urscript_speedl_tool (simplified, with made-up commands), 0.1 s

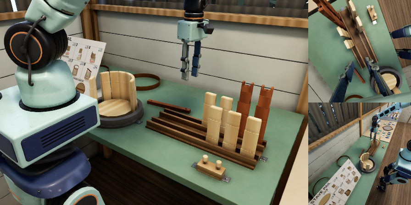R 127 309 853, -1 100 0, -73 -1 -68, 42. Base. Camera 545, 0 45 89, 100 1 0

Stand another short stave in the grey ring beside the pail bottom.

speedl(in_tool([0.197, -0.084, 0.064, 0.00, 0.00, -0.50]), a=5)
rq_move(178)
set_base([0.000, 0.000, 0.00])
